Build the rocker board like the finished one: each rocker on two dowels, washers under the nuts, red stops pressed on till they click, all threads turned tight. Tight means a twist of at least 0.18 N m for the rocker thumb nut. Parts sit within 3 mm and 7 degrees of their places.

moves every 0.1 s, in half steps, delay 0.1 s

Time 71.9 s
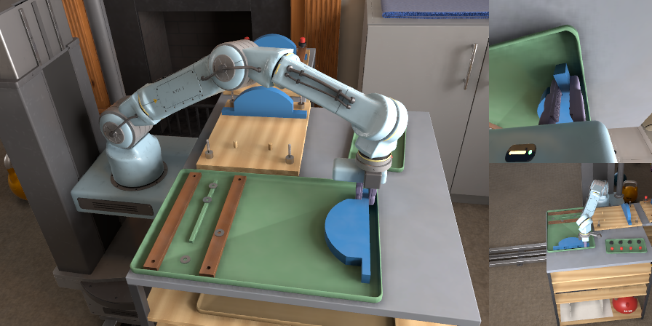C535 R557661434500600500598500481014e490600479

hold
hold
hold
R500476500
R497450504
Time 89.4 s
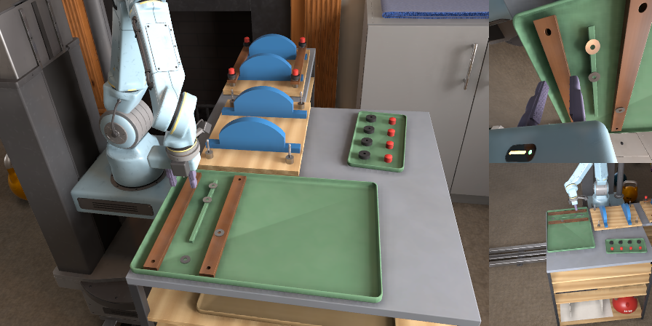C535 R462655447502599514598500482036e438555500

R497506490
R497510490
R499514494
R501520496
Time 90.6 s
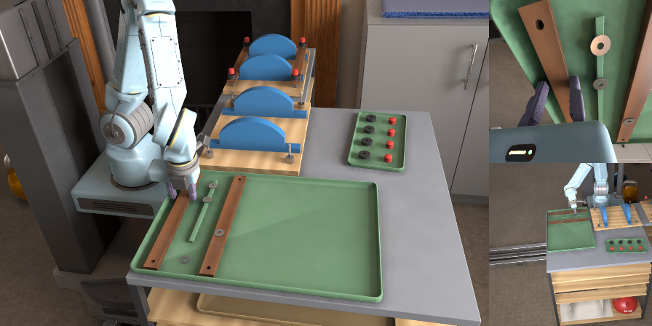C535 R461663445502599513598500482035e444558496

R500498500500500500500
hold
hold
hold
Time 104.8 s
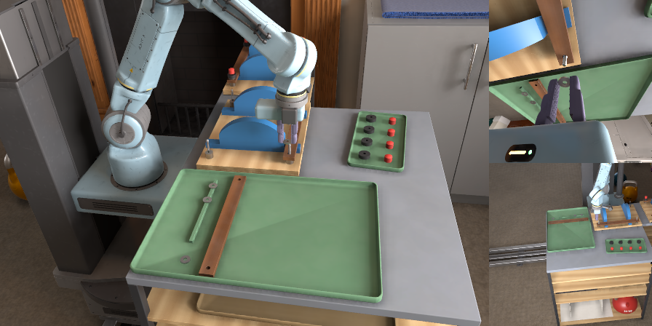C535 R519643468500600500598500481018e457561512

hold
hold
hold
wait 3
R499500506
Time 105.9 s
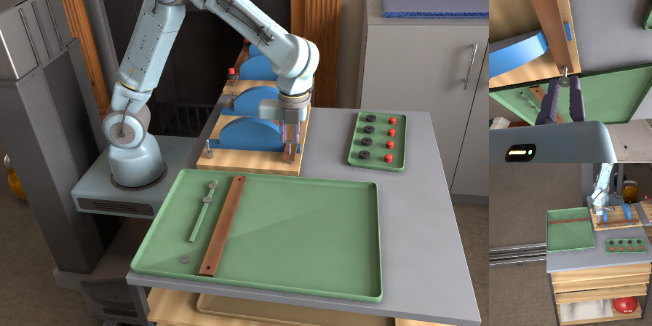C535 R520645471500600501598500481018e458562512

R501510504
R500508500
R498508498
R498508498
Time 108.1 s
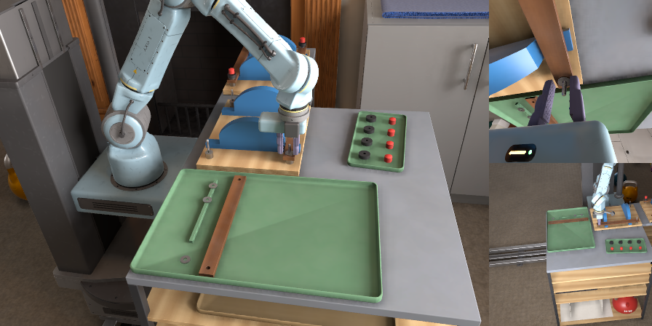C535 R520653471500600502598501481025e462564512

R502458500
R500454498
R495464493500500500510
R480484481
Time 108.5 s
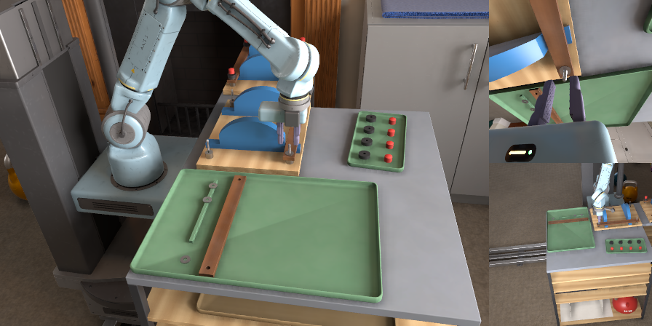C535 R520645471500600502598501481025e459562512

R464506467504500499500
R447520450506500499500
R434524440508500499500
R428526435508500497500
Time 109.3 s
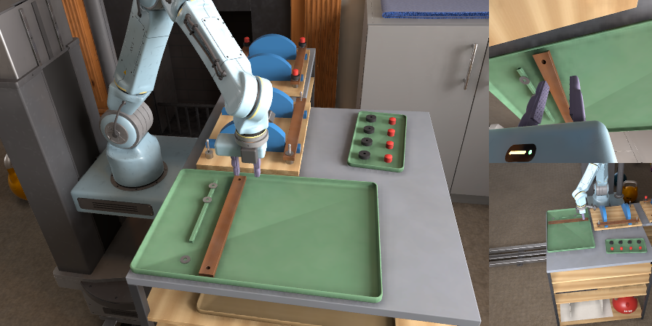C535 R495653448502599511598500481035e453560500

R464514469504502501500
R482508483
R495502495
hold
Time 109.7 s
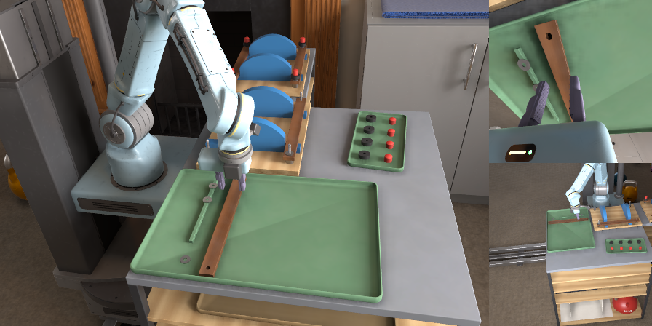C535 R489655442502599513598500481035e452561495

hold
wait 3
R499502492
R496506483
R496510483
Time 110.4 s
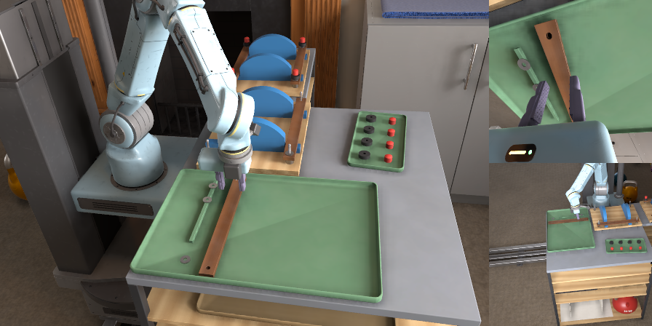C535 R489655442502599513598500481035e452561494

R497514490
R499518494
R498520498
R498520502
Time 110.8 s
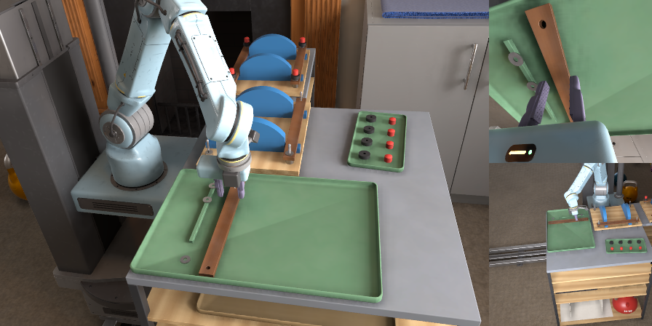C535 R488658439502599513598501481035e454563492

R497520504
R500512502
R500506502
R498502500
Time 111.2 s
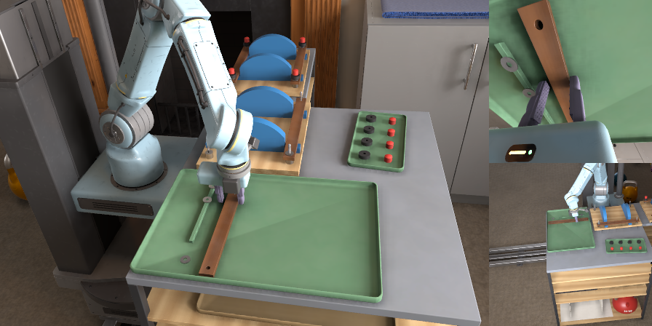C535 R488662440502599513598501481035e456564491

R500500500500500500465
hold
R500500500
hold
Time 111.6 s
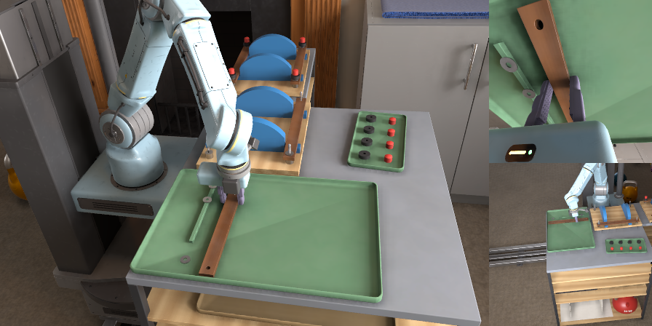C535 R488662440502599513598500481028e456564491

hold
hold
hold
hold
R500476500
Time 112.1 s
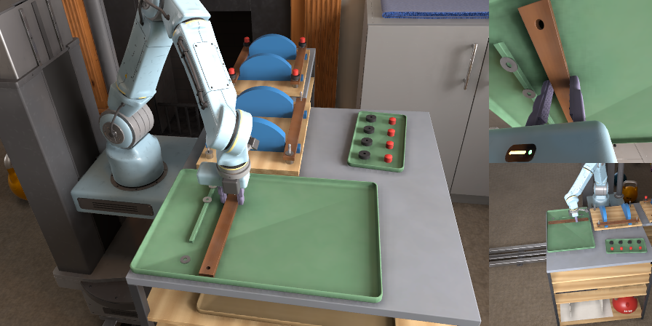C535 R488662440502599513598500481027e456564491

R500450502
R499426510
R499414520
R494416540
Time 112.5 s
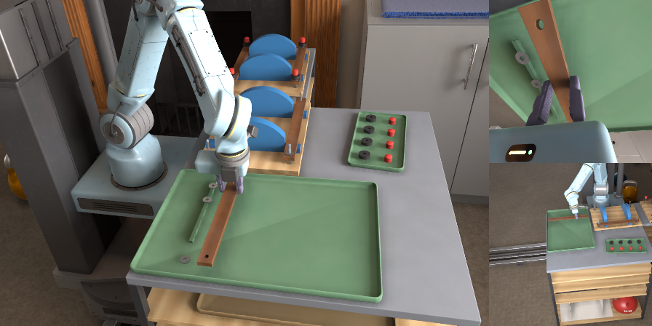C535 R488653440502599513598500481027e451561494

R494428558
R489446577
R487466589
R486484595
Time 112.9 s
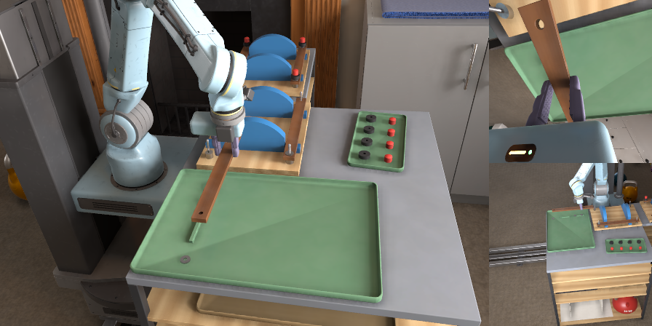C535 R486637453502599513598500480027e437554503

R488498597500498500500
R488506597
R486508597
R486508597
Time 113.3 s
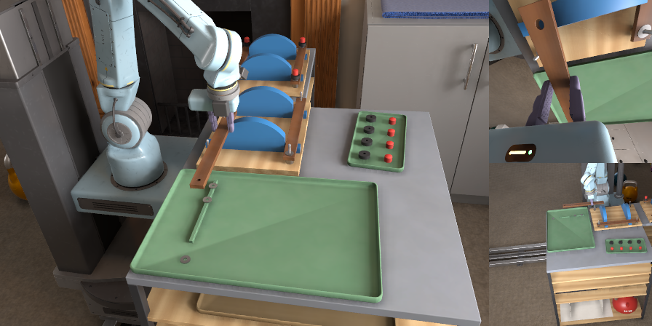C535 R483635474502599513598500481027e421551510

R486508597
R486508597
R486508597
R486508597502500500500
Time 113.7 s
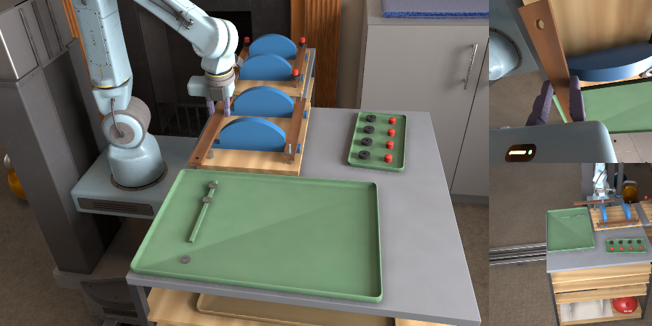C535 R480637495502599513598500481027e410550512

R486508597
R488508597
R488508597
R487508591
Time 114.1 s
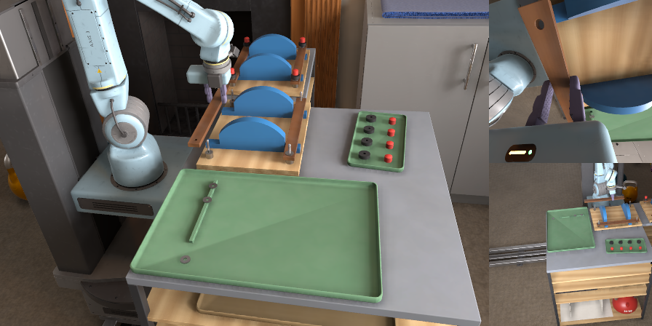C535 R477639517502599513598500481027e404550513

R489508579
R494514556
R498518530
R499512510
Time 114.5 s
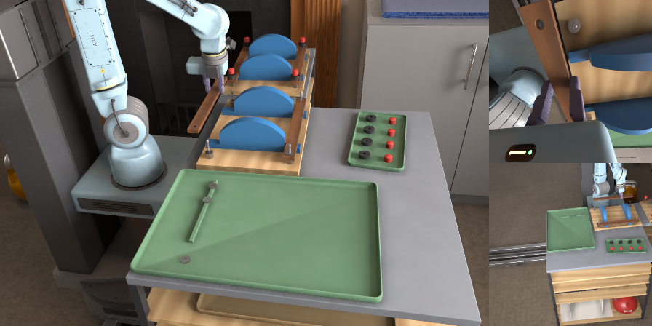C535 R474642534502599513598500481027e404550514

R500504502
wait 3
R500500500
hold
hold
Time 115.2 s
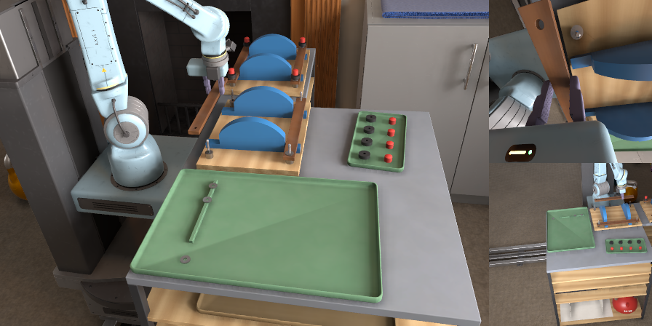C535 R474643535502599514598500481027e405550514

R512500490
R525500479
R527502478
R523502483
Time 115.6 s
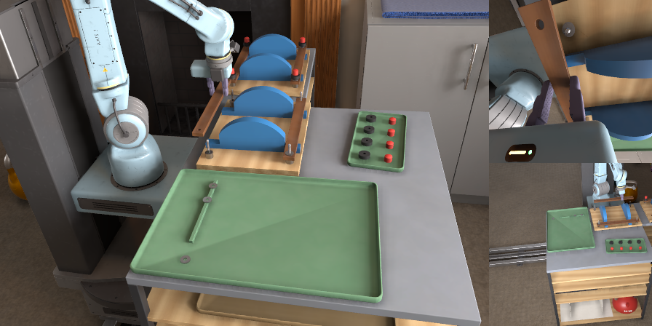C535 R478643533502599514598501481027e408550515

R518504486
R514504490
R509506493
R505508495
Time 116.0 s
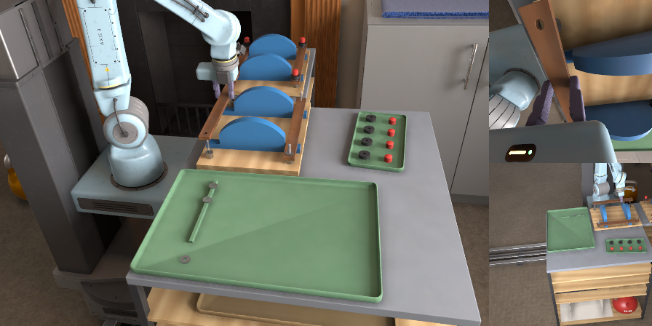C535 R481644530502599514598500481027e412550515

R503514496
R500518500
R500514500
hold
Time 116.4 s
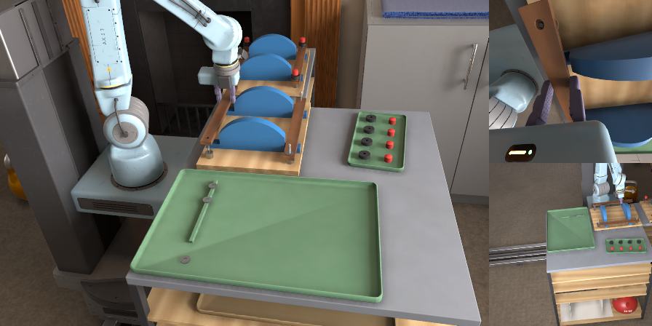C535 R482648529502599514598500481027e414550516

hold
hold
R498514500
R498528500
R500534500
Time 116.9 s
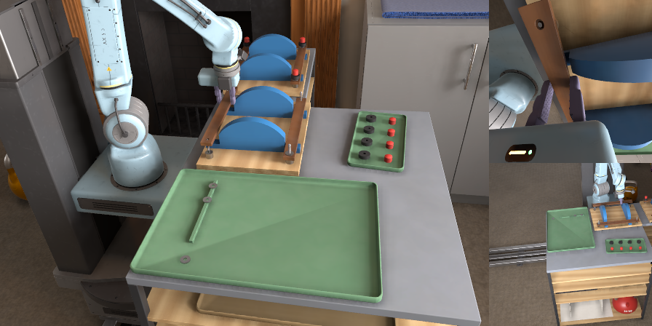C535 R482649529502599514598500481027e415550516

R500530500
R500518500
hold
hold
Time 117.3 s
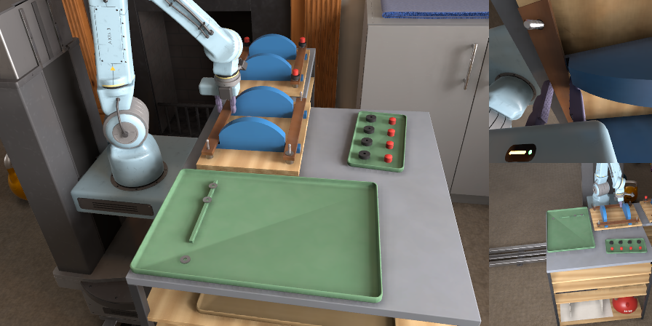C535 R482655529502599514598500481027e420550517

R500500500500500500510
R500500500500500500507
hold
R500498500
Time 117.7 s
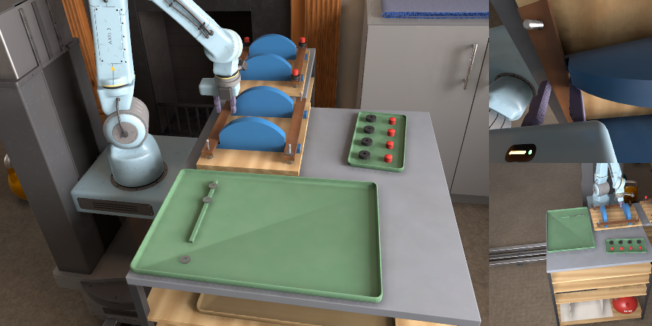C535 R482655529502599514598500481034e420550517

hold
hold
hold
R504476499
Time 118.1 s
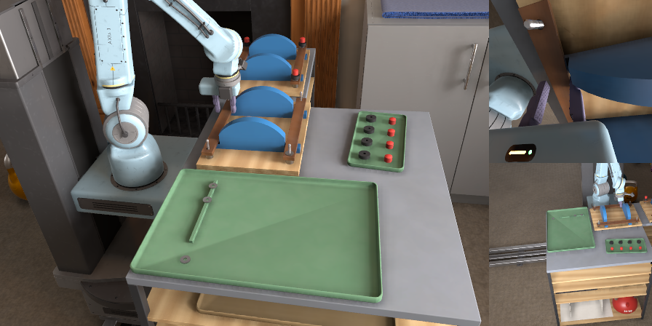C535 R482655529502599514598500481034e420550517

R507452493
R505438477
R506438456500500500493
R500454429496500501500
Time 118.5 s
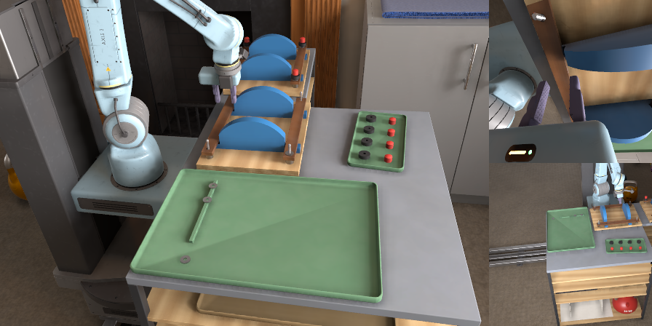C535 R483644526503599514598500481034e414550515

R494476404494500501500
R489488391494500501500
R488492389492500501500
R487494391492500501500
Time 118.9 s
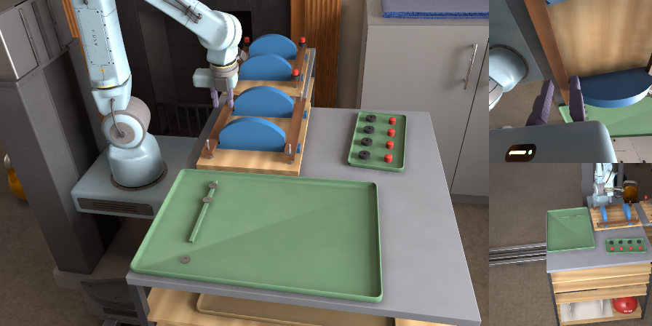C535 R481639505502599510598500481027e410550514

R488494389494500501500
R490494387493500503500
R490496387493500503500
R489500391492500501500
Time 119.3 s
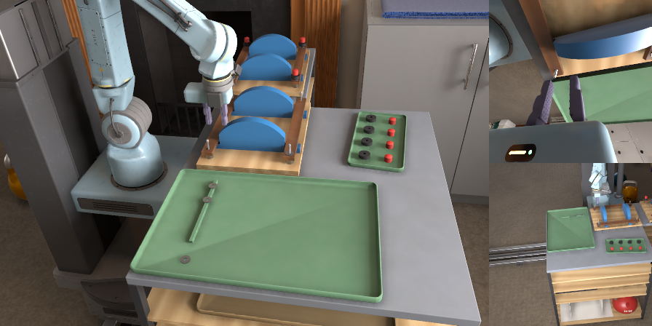C535 R479637480501600505598500481027e413550512

R489506395492500501500
R492516418494500501500
R494526441496500501500
R496534459496500499500
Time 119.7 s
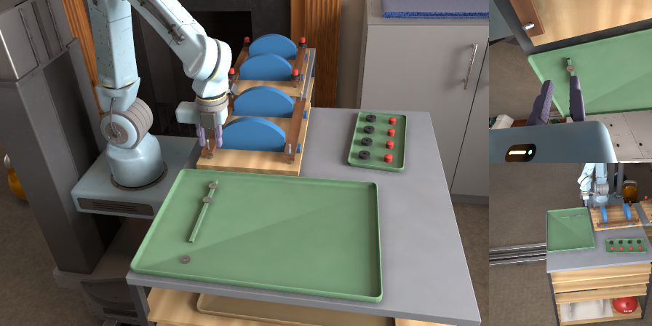C535 R476639460500600501598500481027e422551508

R496542469e542508490
R497548477
R500550486
R497546492
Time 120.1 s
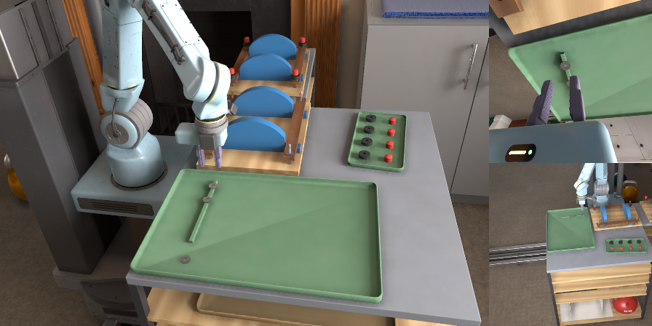C535 R476649454500600500598500481027e431552506

R500538498
R500524500
hold
hold
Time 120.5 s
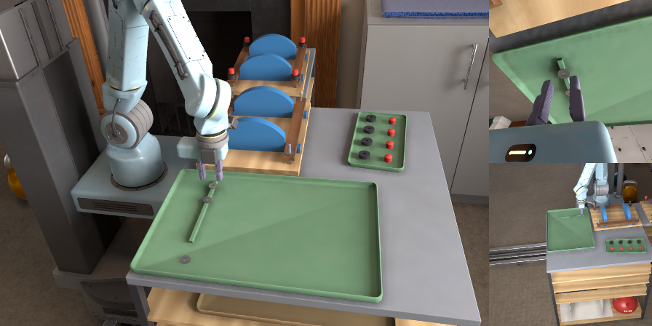C535 R476656453500600500598500481027e437554504

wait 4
R500502500
R502506500
R502514500
R500520500
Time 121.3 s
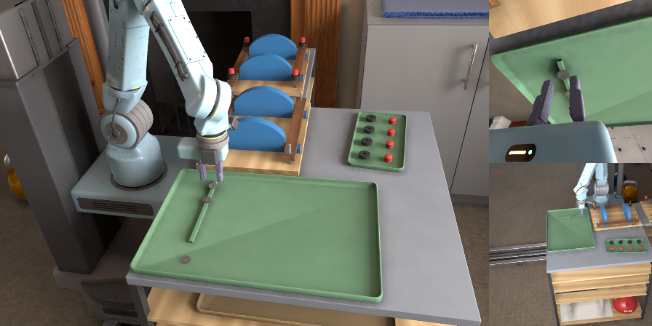C535 R476657453500600500598500481027e437554503

R498522500500502500500
R496520499
R498512500
R498504500
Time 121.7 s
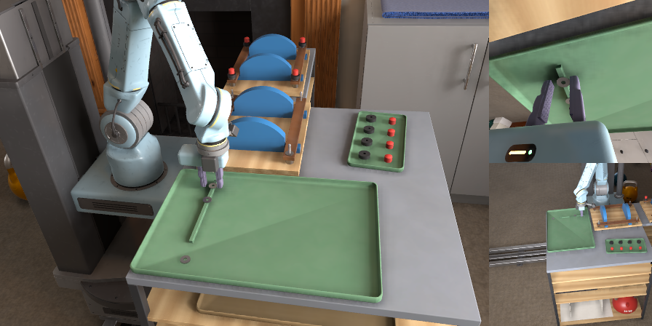C535 R475661453500600500598500480027e440555502

hold
hold
R500500500500500500473
hold
hold
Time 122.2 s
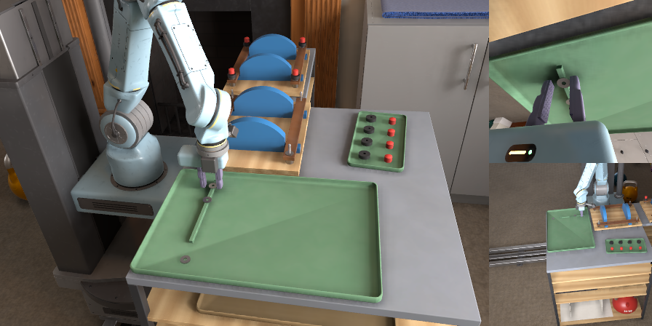C535 R475661453500600500598500480026e441555502

hold
hold
hold
hold
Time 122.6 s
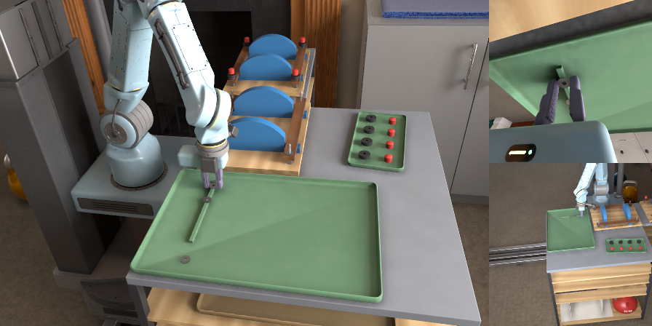C535 R475661453500600500598500480019e441555502

hold
R500484502
R499466508
R496460530
R493462551
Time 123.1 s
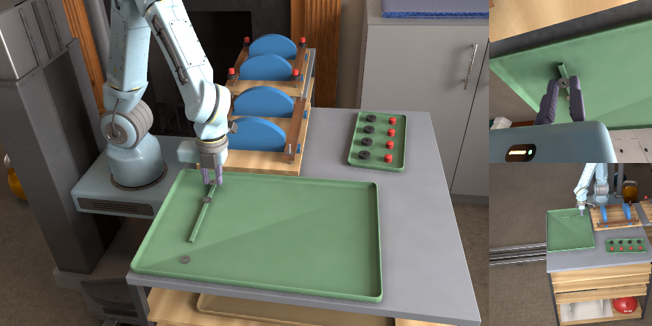C535 R475658454500600500598500481019e438554503

R488456571
R486452581502498500500
R487456579
R489466565
